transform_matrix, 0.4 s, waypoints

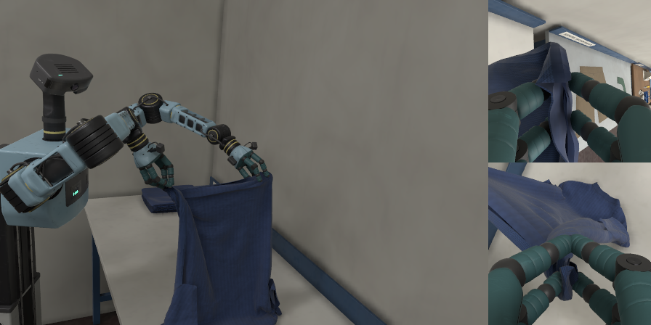R 385 -10 1314, 56 9 -82, -48 -77 -41, 0, tips 19 -4 131, 19 5 132, -19 7 131, -19 -9 133. L 687 137 1307, 71 -47 -51, 20 -56 80, 0, tips 19 5 131, 19 -11 133, -19 -7 132, -19 5 131. Base. Camera 556 -1252 1750, 5 96 -27, 100 -2 9
right matrix: 0.672 -0.484 0.561 0.385 -0.631 -0.771 0.091 -0.010 0.388 -0.414 -0.823 1.314; gripper: 0.000; thumb: 0.019 -0.004 0.131; index: 0.019 0.005 0.132; middle: -0.019 0.007 0.131; ring: -0.019 -0.009 0.133
left matrix: 0.670 0.204 0.714 0.687 0.677 -0.563 -0.474 0.137 0.305 0.801 -0.515 1.307; gripper: 0.000; thumb: 0.019 0.005 0.131; index: 0.019 -0.011 0.133; middle: -0.019 -0.007 0.132; ring: -0.019 0.005 0.131
base: 0.000 0.000 0.000

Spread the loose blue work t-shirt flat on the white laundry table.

right matrix: 0.720 -0.467 0.513 0.368 -0.570 -0.820 0.053 0.028 0.396 -0.331 -0.856 1.274; thumb: 0.019 0.023 0.114; index: 0.019 -0.033 0.101; middle: -0.019 -0.031 0.102; ring: -0.019 0.032 0.102
left matrix: 0.679 0.224 0.699 0.670 0.655 -0.617 -0.438 0.175 0.333 0.755 -0.565 1.267; thumb: 0.018 -0.023 0.113; index: 0.019 0.031 0.102; middle: -0.019 0.031 0.102; ring: -0.019 -0.031 0.103
